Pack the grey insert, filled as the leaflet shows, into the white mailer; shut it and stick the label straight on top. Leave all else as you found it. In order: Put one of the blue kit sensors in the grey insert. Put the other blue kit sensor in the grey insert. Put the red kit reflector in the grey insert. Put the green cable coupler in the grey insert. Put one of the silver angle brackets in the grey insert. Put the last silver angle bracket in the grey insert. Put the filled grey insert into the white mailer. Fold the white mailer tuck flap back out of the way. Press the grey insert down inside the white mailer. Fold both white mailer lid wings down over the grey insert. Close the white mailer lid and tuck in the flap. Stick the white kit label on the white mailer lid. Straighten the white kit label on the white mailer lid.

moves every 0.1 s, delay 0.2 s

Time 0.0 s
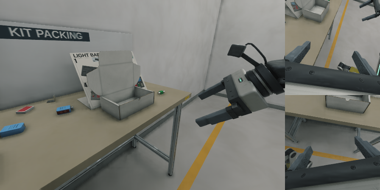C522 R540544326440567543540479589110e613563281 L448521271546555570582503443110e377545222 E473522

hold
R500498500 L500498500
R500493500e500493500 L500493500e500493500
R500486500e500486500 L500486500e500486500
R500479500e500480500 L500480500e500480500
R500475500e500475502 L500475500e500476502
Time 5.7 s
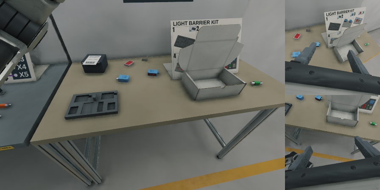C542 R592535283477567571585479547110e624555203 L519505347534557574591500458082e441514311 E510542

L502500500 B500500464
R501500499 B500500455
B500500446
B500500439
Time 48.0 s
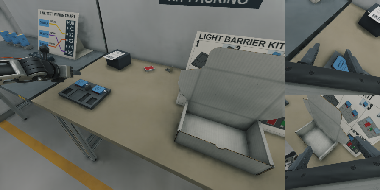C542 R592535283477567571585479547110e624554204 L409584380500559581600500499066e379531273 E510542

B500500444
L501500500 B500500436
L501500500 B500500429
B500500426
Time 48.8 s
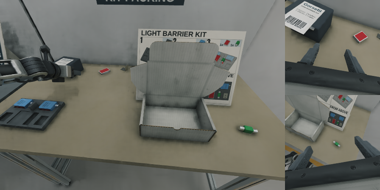C542 R592535283477567571585479547110e624554204 L410584380500559581600501499066e379531274 E510542

B500500446
L499500499 B500500457
B500500470
B500500483
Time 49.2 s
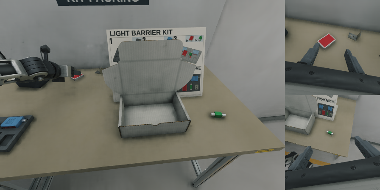C542 R592535283477567571585479547110e624554204 L410585380500559581600501500066e379531274 E510542

R499500501 L498500499
hold
hold
hold
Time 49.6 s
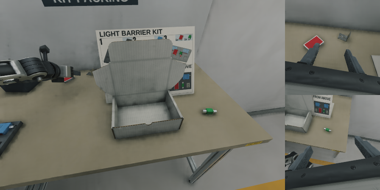C542 R592535283477567571585479547110e624554204 L409585380500559581600501500066e379531273 E510542

hold
L503490487501509500500
L506481476502518500500
L504481477502520499500
L501487486502519499500
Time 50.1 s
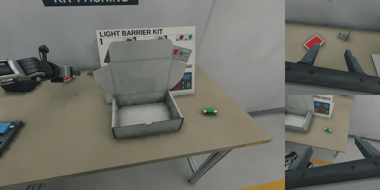C542 R592535283477567571585479548110e624554204 L410582376507558581600501491066e376531266 E510542

L494496498502516499500
L487502509501512499500
L483507516501510500500
Re500500500 L482509519502510500500e507504518
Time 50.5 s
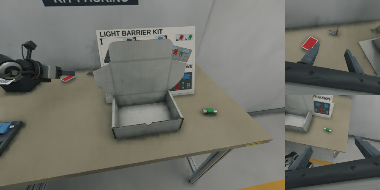C542 R592535283477567571585479548110e624554204 L409578372528556578594500466066e374532262 E510542

Re500500500 L480510521501509500500e509509522
L480512522501509499500
L480511523502510499500
L480511522502509500500
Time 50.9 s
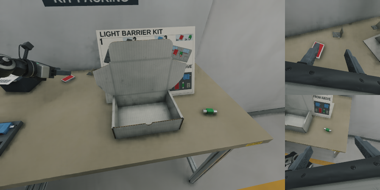C542 R592535283477567571585479547110e624554204 L400582381539555574589500454066e378535272 E510542

L486507515501506500500
hold
L498499501
hold
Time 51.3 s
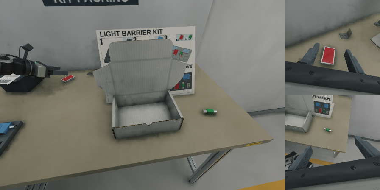C542 R592535283477567571585479547110e624554204 L394586388548553570583499444066e384540281 E510542

L499501501
L501509503
L504519506
L504523506501499501500
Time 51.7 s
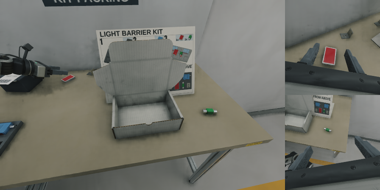C542 R592535283477567571585479547110e624554204 L394586389547553570583500444066e385540282 E510542

L503520504
L501516502
L501514501
L500508500
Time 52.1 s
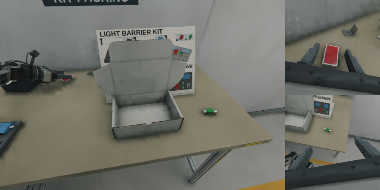C542 R592535283477567571585479547110e624554204 L395595391546553571583501445066e388545285 E510542

L500503500
hold
L500500500499500500467
hold
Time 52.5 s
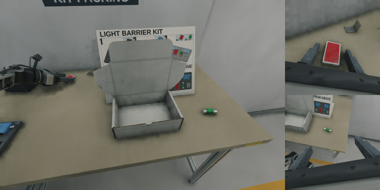C542 R592535283477567571585479547110e624554204 L395598391546553571583501445066e389546286 E510542

L500500500500500500500
hold
hold
hold
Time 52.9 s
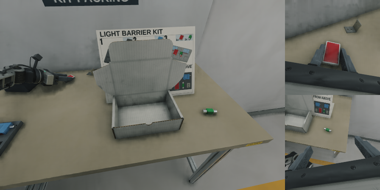C542 R592535283477567571585479547110e624554204 L395598391546553571583501445039e389546286 E510542

L500489500500500500490
L500478500
L499473500
L500475500
L500485500
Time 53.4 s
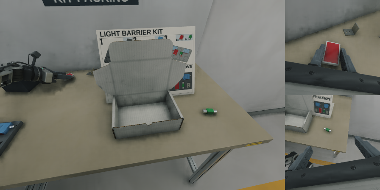C542 R592535283477567571585479547110e624554204 L395592391546553571584501445039e387542284 E510542

hold
hold
hold
L501499500
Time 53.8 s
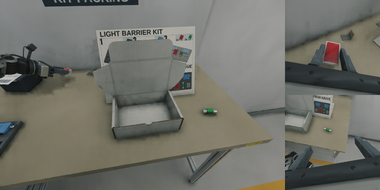C542 R592535283477567571585479547110e624554204 L395587391546553571584501445039e386541283 E510542

Le499507498
hold
Le500512498
hold
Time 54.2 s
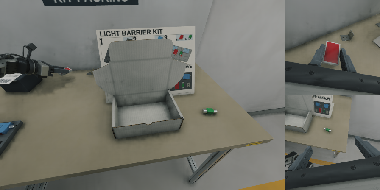C542 R592534283477567571585479547110e625554204 L395586391546553571583501445039e386542283 E510542

Le501511498
Le502514499
Le502513499
Le503513499
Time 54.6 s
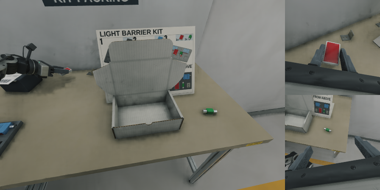C542 R592535283477567571585479548110e624554204 L395586391546553571583501445039e386547282 E510542

hold
Le503510500
Le505514501
Le506515501
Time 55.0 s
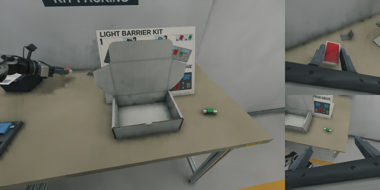C542 R592535283477567571585479548110e624554204 L395586391546553571583501445039e387552282 E510542

Le506513501
Le507513502
Le508513503
Le509513503
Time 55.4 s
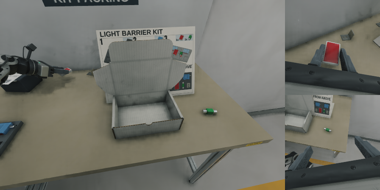C542 R592535283477567571585479548110e624554204 L395586391546553571583501445039e390558282 E510542

Le510513504
Le511512505
Le512511506
Le513511506
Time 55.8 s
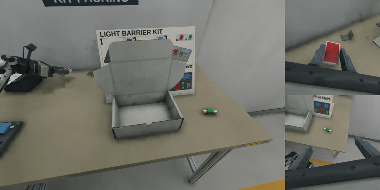C542 R592535283477567571585479548110e624554204 L395586391546553571583501445039e394564284 E510542

Le514510507
Le511508506
hold
hold
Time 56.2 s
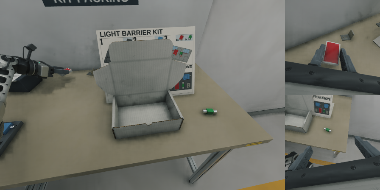C542 R592535283477567571585479548110e624554204 L395586391546553571583500445039e399568287 E510542

hold
hold
L491499481500496500500
L484498461500492501500e480526454
L481497450500490502500e479526444
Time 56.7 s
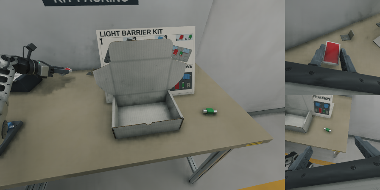C542 R592535283477567571585479547110e624554204 L395586390546553571584501445039e398570283 E510542

L482496449500490502500e482520444
L481496449500490502500e487516446
L480496449500490501500e493514449
L480497448499490501500e499513453
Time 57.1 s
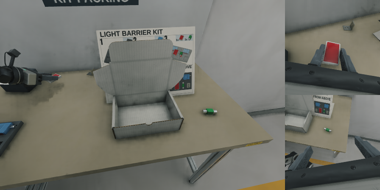C542 R592535283477567571585479548110e624554204 L387585369533554577591504459039e390580259 E510542

L480497448499489502500e504513456
L480497448499489502500e508513458
L480497448499490501500e511512460
L480497448499490501500e513510463
